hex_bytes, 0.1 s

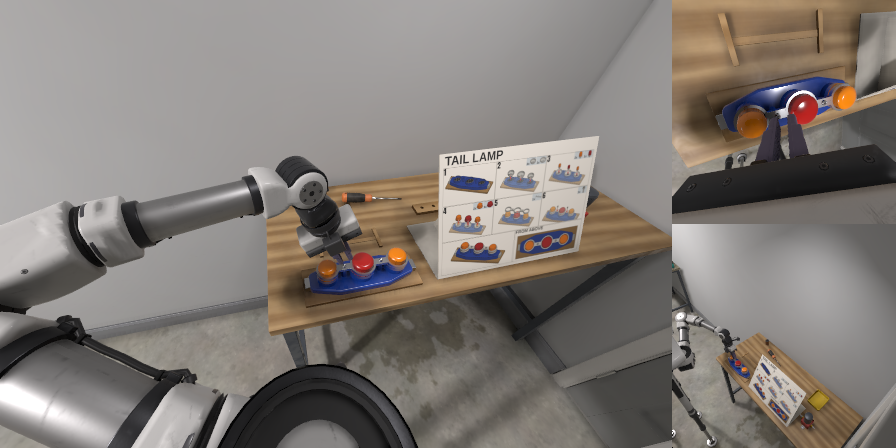R 17 428 323, 31 94 10, 91 -33 27, 12. Base. Camera 533, 0 71 70, 100 0 0

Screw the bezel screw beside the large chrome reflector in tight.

8057FC800880816618E48800800800
